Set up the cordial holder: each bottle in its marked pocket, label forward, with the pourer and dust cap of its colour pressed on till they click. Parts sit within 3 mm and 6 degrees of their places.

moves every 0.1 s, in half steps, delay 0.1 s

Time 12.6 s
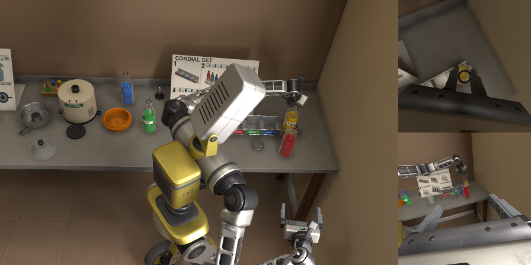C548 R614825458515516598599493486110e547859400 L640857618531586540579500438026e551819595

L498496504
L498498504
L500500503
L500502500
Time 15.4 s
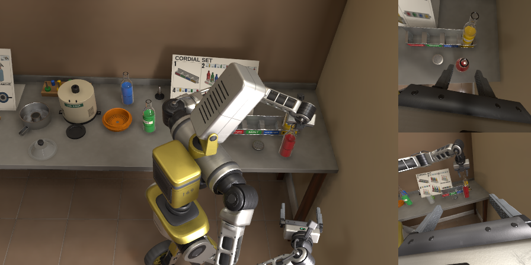C548 R614826458515516598599493486110e547859400 L630842573509586549598500482050e563801581

hold
hold
L500522510e495494507
L500544520e494502512
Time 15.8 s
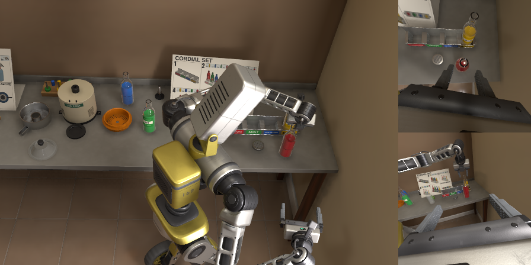C548 R614825458515516598599493486110e547859400 L630842573509587549598500482050e563801581

Re498498501 L503552526e494514512
L504554528
L504552528
L504540525
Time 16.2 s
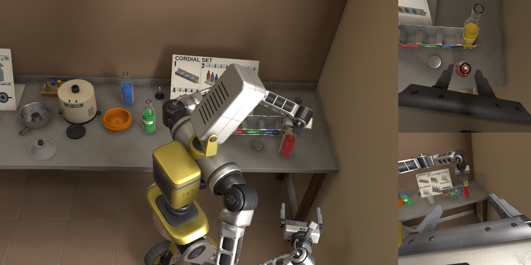C548 R614826458515516598599493486110e547859400 L631854578509587549598500482050e562804584

L501526514
L502510506
L501502502
hold
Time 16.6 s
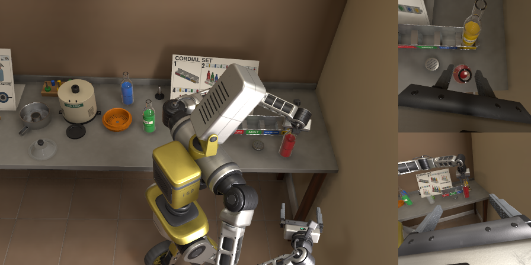C548 R614825458515516598599493486110e547859400 L631858581509586549598500482050e561807585

L500500500500498500460
L500500500500498500460
L500500500500500500464
hold
